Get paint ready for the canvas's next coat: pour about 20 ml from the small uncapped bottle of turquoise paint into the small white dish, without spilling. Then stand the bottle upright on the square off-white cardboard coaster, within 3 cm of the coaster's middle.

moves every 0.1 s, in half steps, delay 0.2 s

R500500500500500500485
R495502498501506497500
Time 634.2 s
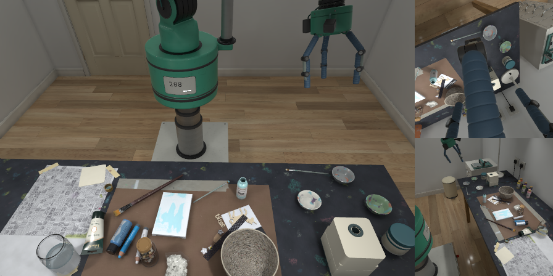C543 R586602411511593465595501533128e503454504

R489504494501516493469
R480510489503532488500
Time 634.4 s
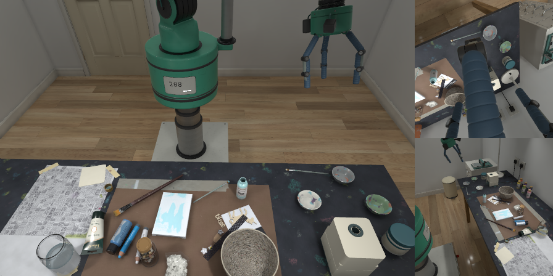C543 R586602411511593465596499529120e503454504

R471516484505546482471
R465522480506556480500
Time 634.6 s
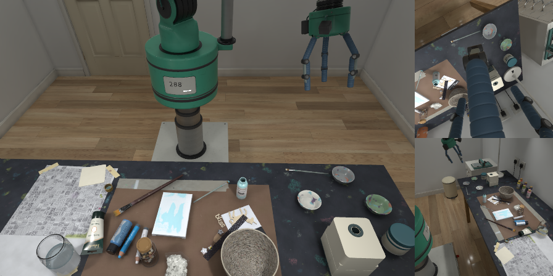C543 R584603410512593465598495520097e502455504

R458522479507562477491
R457524477507566475500
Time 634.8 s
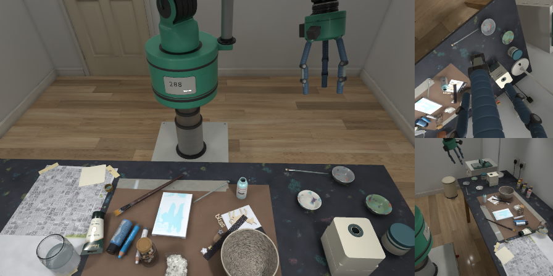C543 R579606407511593465599485493079e502455503

R456522475507566475500
R457524477507566475500
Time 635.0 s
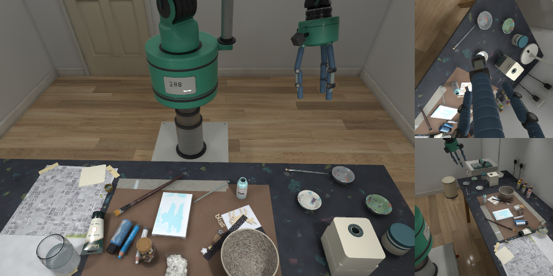C543 R576608405512593465594478474076e500456501

R457524477507566475500
R457524477508566473500
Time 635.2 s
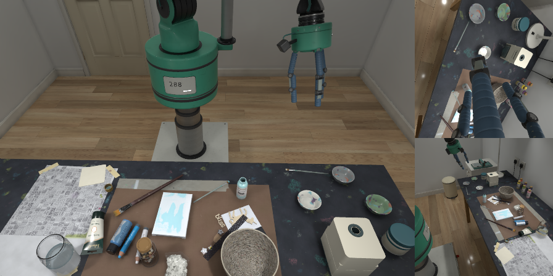C543 R570611402512593465578469445076e499457500

R459522476508566473500
R457524477508568474500
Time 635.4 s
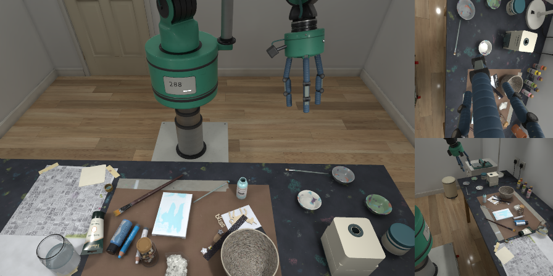C543 R565614399513593464558464427076e498458499

R457524477507566475500
R457524477507566475500
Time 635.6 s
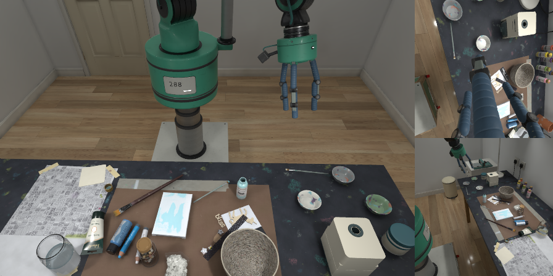C543 R561617396512593464534462414076e497459497

R457522477507566475500
R457524477508566474500
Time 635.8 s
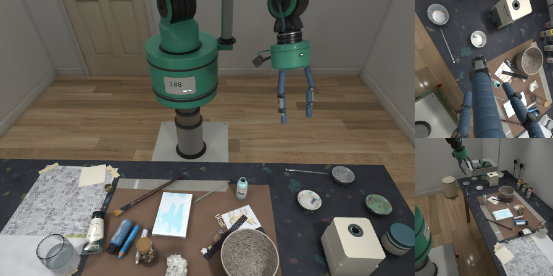C543 R556619394512592464507463407076e496460496

R457524477508566473500
R457522477508566474500
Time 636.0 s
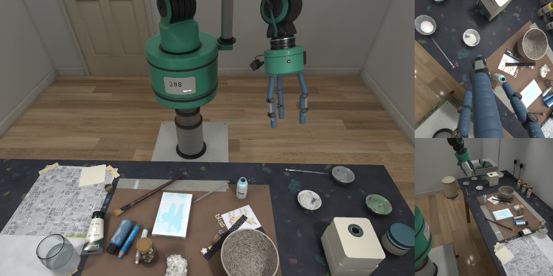C543 R551622391513592464480467408076e495462494

R457522477508566474500
R458522475507566475500
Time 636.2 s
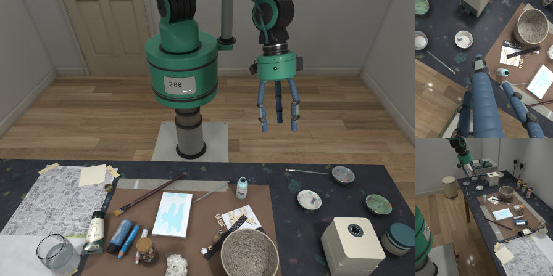C543 R548624390513592464460472413076e494463492

R457524477507566475500
R457524477508564473500
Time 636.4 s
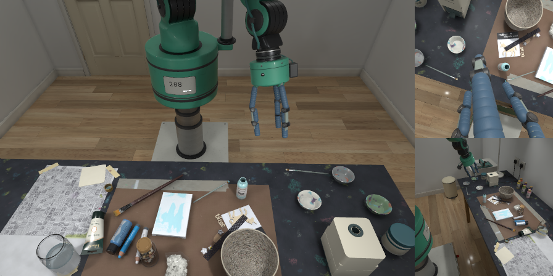C543 R543627387513592464437479425076e493464490

R457524477508566473500
R456522475508566474500
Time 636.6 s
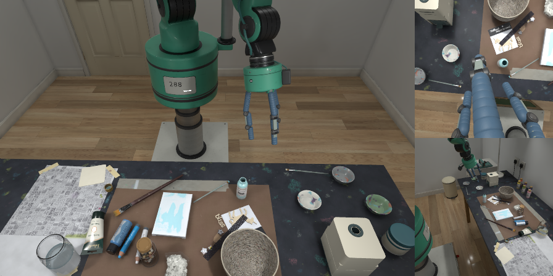C543 R537630384513592463415492448076e491466488

R457522477507564475500
R458524479507562475500
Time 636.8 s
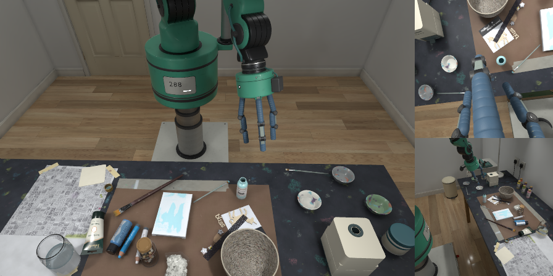C543 R533633381513592463404502471076e490467485

R463522481507556477500
R471516484505544482500
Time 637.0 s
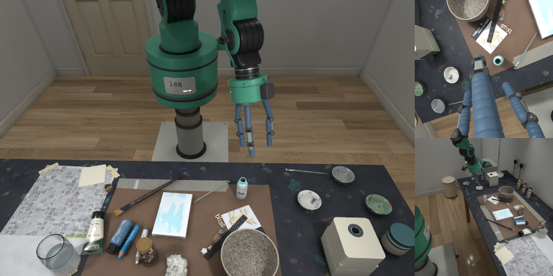C543 R529635379513592463401510488076e489469483

R479510487503532488500
R489504494501518493500
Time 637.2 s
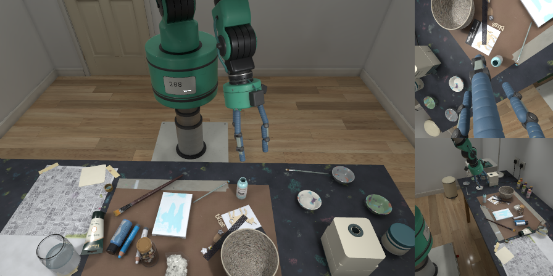C543 R526637377514592463402517506076e488470481

hold
hold
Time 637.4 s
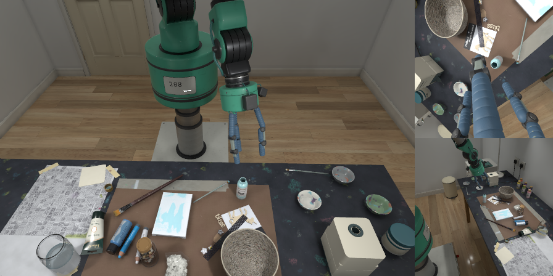C543 R525638377514592463403520514076e488471480

hold
R500502500
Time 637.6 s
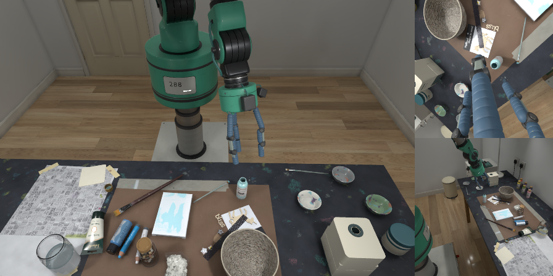C543 R525637377514592463403520514076e488471480

R499512498
R499528498500500500497
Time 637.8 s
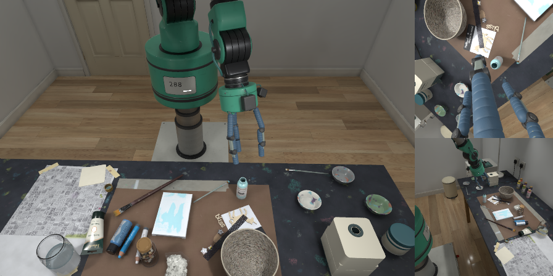C543 R525638377514592463403520514076e488471480

R497546499
R497562499498500501493
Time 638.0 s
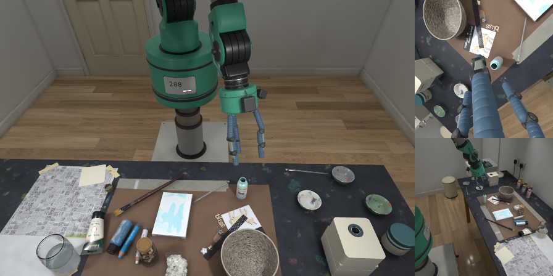C543 R525642376513592463403520514076e488472478

R497576499
R500580500500500500496
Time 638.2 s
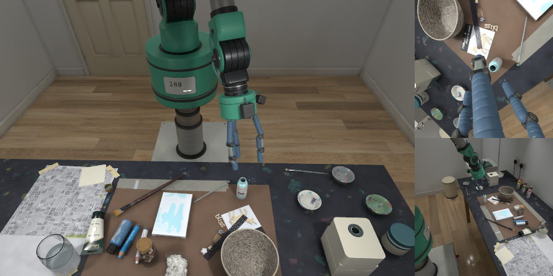C543 R524649376513592462403520514069e490475474

R499572498
R498564501
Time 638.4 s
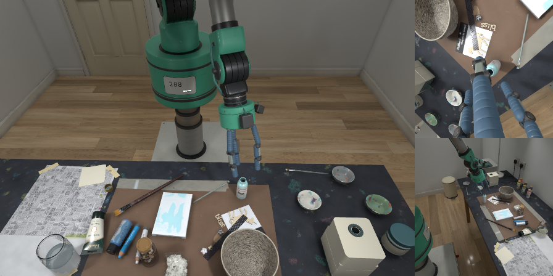C543 R524656376513592463403519514066e492480469

R498552501
R500540500
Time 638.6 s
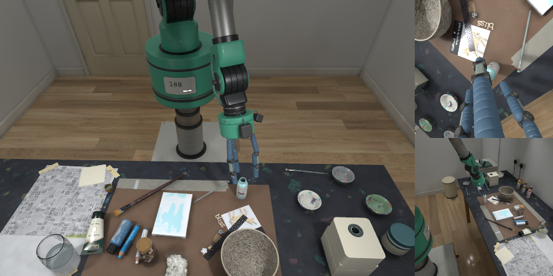C543 R524663376513592463403519514066e493485464

R501530502
R501520502497500499497
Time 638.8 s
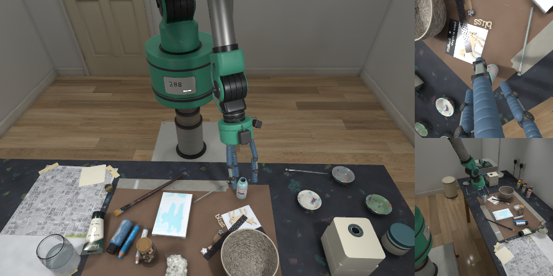C543 R524668376513592463403519514066e494488461

hold
R500502500500500500500
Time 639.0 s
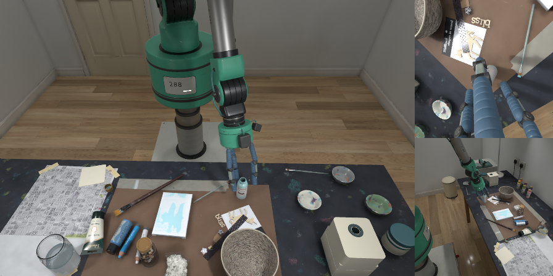C543 R524670376513592462403520514066e495490460

hold
R500500500500500500460
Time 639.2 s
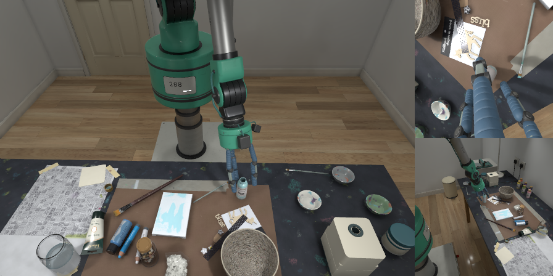C543 R524671376513592462403520514063e495490460

R500498500500500500460
R500498500500500500468
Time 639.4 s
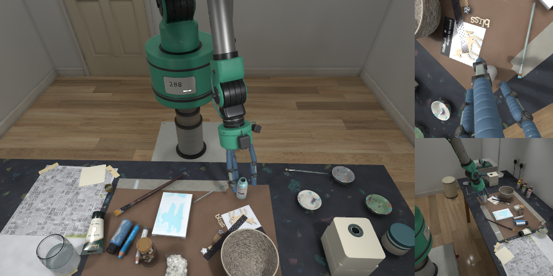C543 R524671376513592462403520514051e495490460

hold
R498498501
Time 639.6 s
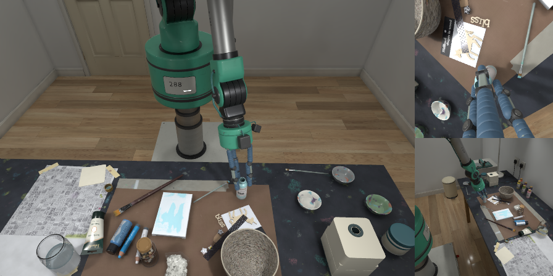C543 R524671376513592462403520514034e495490460

R500488500
R500476500
R500460500
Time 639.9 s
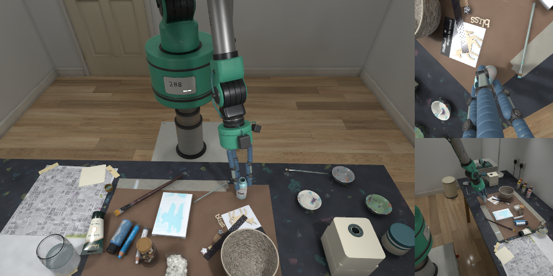C543 R524671376513592462403520514034e494489461

R500448500
R500442500
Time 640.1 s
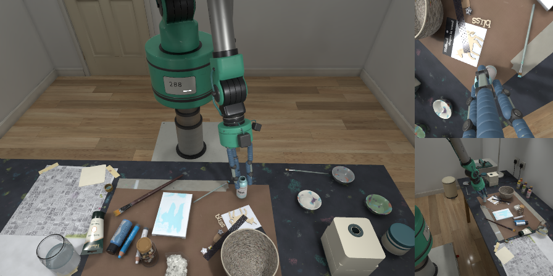C543 R524666376513592462403520514034e494487463

R498448501
R499458498
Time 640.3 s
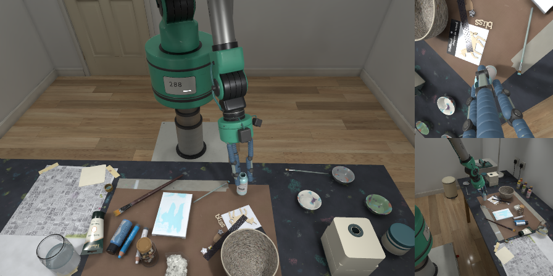C543 R524661376513591462403520514034e492483467

R500472500
R500486500
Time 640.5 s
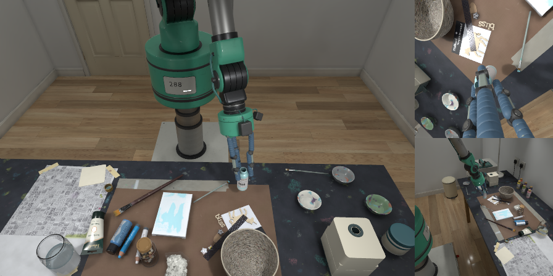C543 R524655376513592462403520514034e491480469

hold
hold
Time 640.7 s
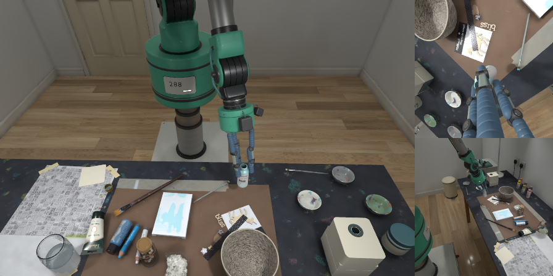C543 R524653376513592462403520514034e491479470

hold
R511500500500508500500
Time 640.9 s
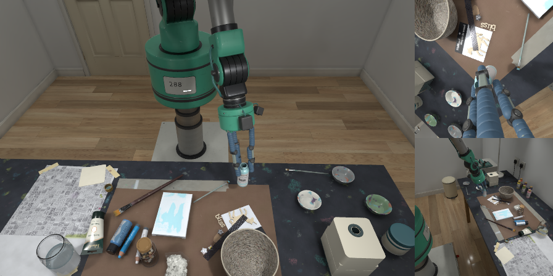C543 R524653376513592462403520514034e491479470

R519500498500514500500
R529498496501522502500
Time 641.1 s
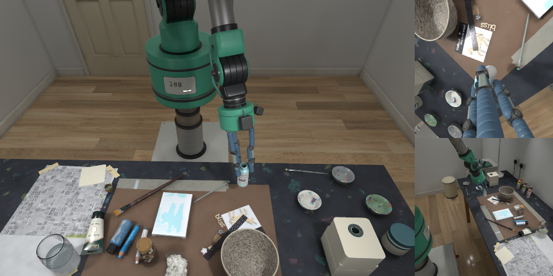C543 R526654376512592462404520518034e491480471

R537496495500528500500
R544496491500534500500
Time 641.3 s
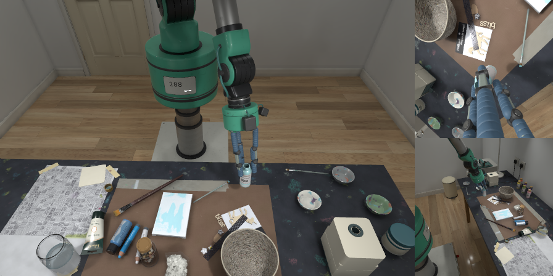C543 R528653376509592462405519524034e492483475

R546498491501536502500
R551498491503538501500
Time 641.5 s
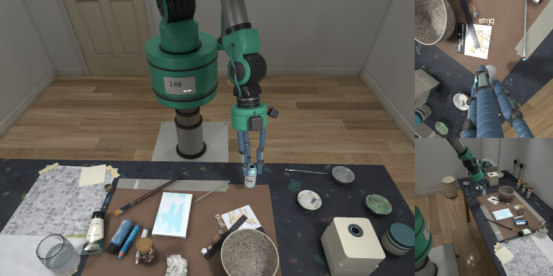C543 R533653375504592461408519535033e495488479

R551500493503538501500
R551500491503536501500
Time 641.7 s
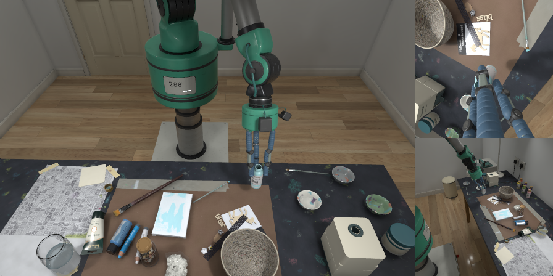C543 R540653374496593462416517552033e498492479

R550498489503536501500
R548498490504538500500
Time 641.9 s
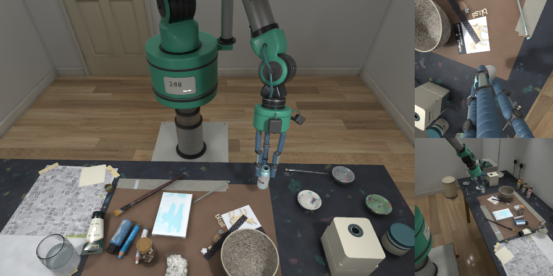C543 R545653372490593464424516563033e503495478

R547500488506538499500
R545500489506536499500
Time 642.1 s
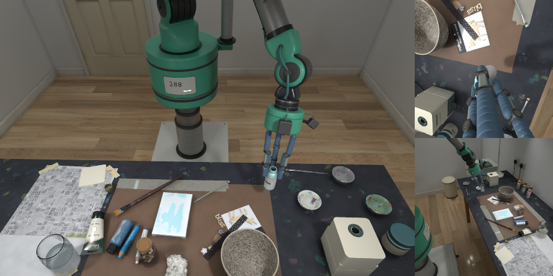C543 R550653371485594468434515574033e507498475

R545500489506536499500
R544498490508536499500
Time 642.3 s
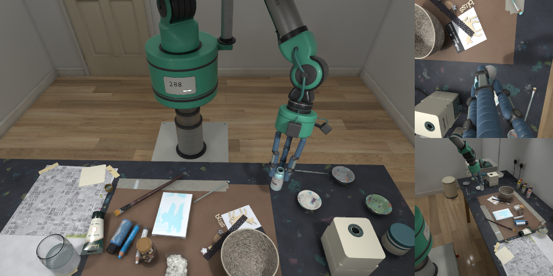C543 R555653370481594473445513583033e512501472

R542498486510536498500
R539500485509536496500
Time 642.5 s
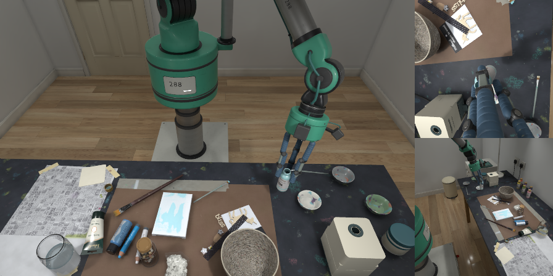C543 R560653369478595479457510590033e516504468

R538500488508538494500
R536500488510536493500
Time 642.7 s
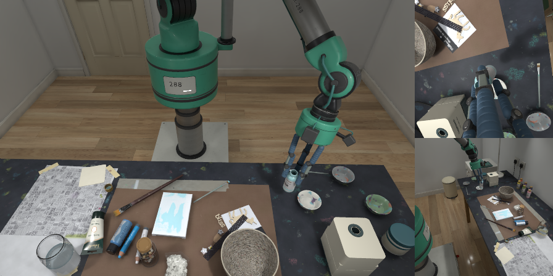C543 R563653368477596484467508594033e520507464

R534500487510534493500
R529502487511536491500
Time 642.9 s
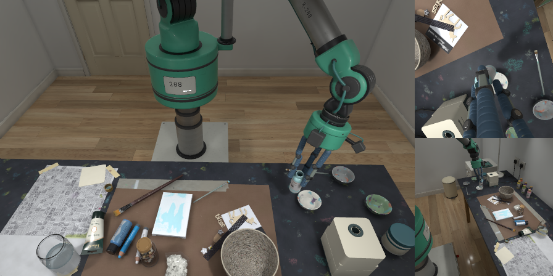C543 R567653366477597491481505598033e522511460

R527500488511536491500
R527500488510534489500
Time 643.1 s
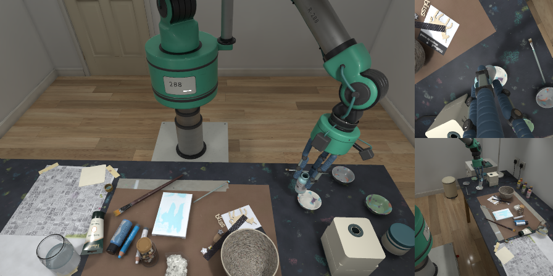C543 R571653365479598498495501600033e524514456

R528502490511534486500
R523502492511534486500
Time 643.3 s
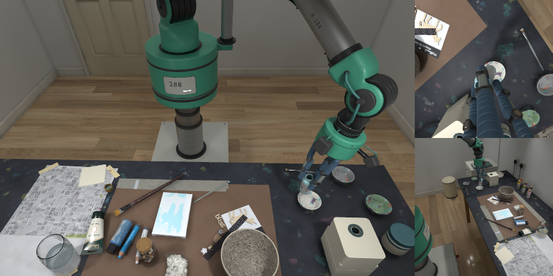C543 R574654364483598504508497600033e525516452

R520502491511532484500
R519502494510532483500
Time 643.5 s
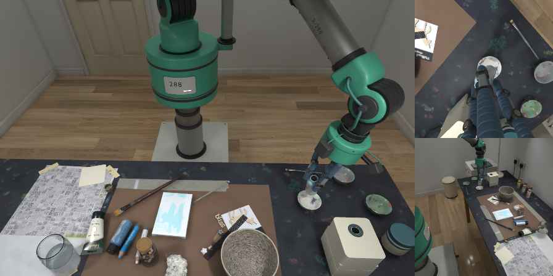C543 R576654363488599511520492598033e524519449

R517504495509532481500
R514508496510532478500
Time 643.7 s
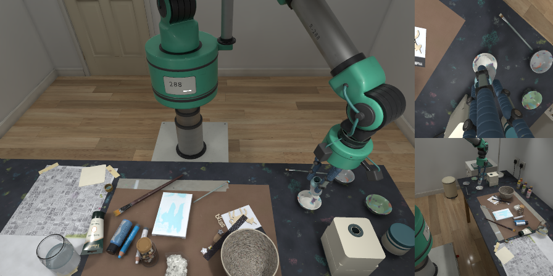C543 R579654362498599516534485593033e523520446

R513508499510532478500
R511508500507530477500
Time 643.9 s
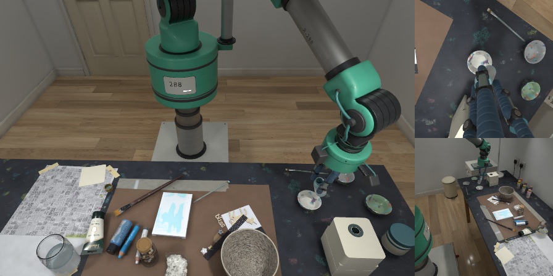C543 R581655362505598519541481589033e521520444

R510510502507528475500
R508512503506528473500
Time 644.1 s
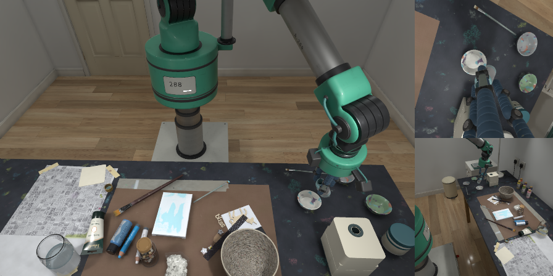C543 R582656362516597521549474583033e518521443

R506512504503528472500
R505514507502528471500
